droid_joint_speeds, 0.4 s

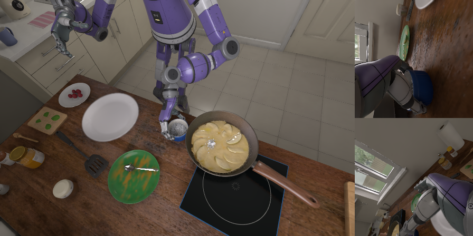R joints 41 30 -4 134 -122 68 -84, 461 -68 1195, 16 98 -11, 95 -18 -26, 96, tips 15 -12 123, 21 106 124, 4 106 125, -13 107 122. L joints 32 43 -28 110 -2 -72 10, 506 333 889, 17 62 -77, -97 26 0, 82, tips 16 1 124, 21 -95 126, 4 -97 125, -13 -94 121. Torso joints 483. Camera 777 532 1508, -44 -31 -85, -45 89 -9

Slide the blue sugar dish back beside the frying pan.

[0.00, 0.00, 0.00, 0.00, 0.00, 0.00, 0.00, 0.00, 0.000, 0.000, 0.000, 0.000, 0.000, 0.000, 0.000, 0.000, 0.000, 0.000, 0.000, 0.000, 0.03, 0.12, 0.10, -0.20, 0.18, 0.24, -0.08, 0.31, 0.000, 0.000, 0.000, 0.000, 0.000, 0.000, 0.000, 0.000, 0.000, 0.000, 0.000, 0.000, 0.000]
